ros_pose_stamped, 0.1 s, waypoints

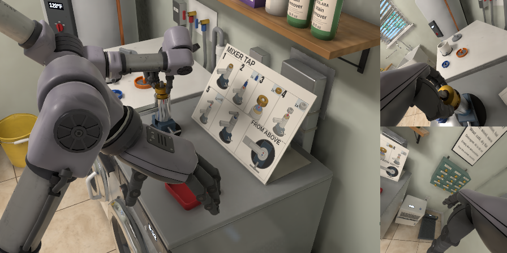R 458 -199 403, 0 0 -100, 100 0 0, 96, tips 15 -12 123, 26 105 124, 5 106 125, -16 106 122, -40 102 103. L 495 506 183, 0 1 -100, 59 -81 0, 41, tips 15 -15 124, 23 -71 126, 5 -70 125, -12 -42 56, -28 -40 51. Base. Camera 430 -603 822, 12 80 -59, 99 -15 -1
right_pose: {position: {x: 0.4577, y: -0.1991, z: 0.4034}, orientation: {x: 0.707, y: 0.707, z: 0.000, w: 0.001}}
right_gripper: {position: 0.0960}
right_thumb: {thumb_x: 0.0150, thumb_y: -0.0120, thumb_z: 0.1231}
right_index: {index_x: 0.0259, index_y: 0.1054, index_z: 0.1244}
right_middle: {middle_x: 0.0050, middle_y: 0.1063, middle_z: 0.1253}
right_ring: {ring_x: -0.0161, ring_y: 0.1062, ring_z: 0.1217}
right_little: {little_x: -0.0397, little_y: 0.1020, little_z: 0.1032}
left_pose: {position: {x: 0.4950, y: 0.5061, z: 0.1826}, orientation: {x: -0.950, y: -0.312, z: -0.002, w: 0.002}}
left_gripper: {position: 0.0406}
left_thumb: {thumb_x: 0.0146, thumb_y: -0.0152, thumb_z: 0.1243}
left_index: {index_x: 0.0226, index_y: -0.0711, index_z: 0.1256}
left_middle: {middle_x: 0.0050, middle_y: -0.0704, middle_z: 0.1250}
left_ring: {ring_x: -0.0117, ring_y: -0.0423, ring_z: 0.0561}
left_little: {little_x: -0.0278, little_y: -0.0403, little_z: 0.0509}
base: {forward: 0.0000, left: 0.0000, turn_left: 0.000}

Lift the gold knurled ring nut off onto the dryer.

right_pose: {position: {x: 0.4573, y: -0.1991, z: 0.4025}, orientation: {x: 0.707, y: 0.707, z: 0.000, w: 0.000}}
left_pose: {position: {x: 0.4827, y: 0.5085, z: 0.2349}, orientation: {x: -0.970, y: -0.245, z: 0.001, w: 0.002}}
left_gripper: {position: 0.0255}
left_thumb: {thumb_x: 0.0178, thumb_y: -0.0421, thumb_z: 0.1183}
left_index: {index_x: 0.0218, index_y: -0.0573, index_z: 0.1221}
left_middle: {middle_x: 0.0050, middle_y: -0.0580, middle_z: 0.1208}
left_ring: {ring_x: -0.0116, ring_y: -0.0424, ring_z: 0.0560}
left_little: {little_x: -0.0276, little_y: -0.0404, little_z: 0.0508}
base: {forward: 0.0001, left: 0.0001, turn_left: 0.000}
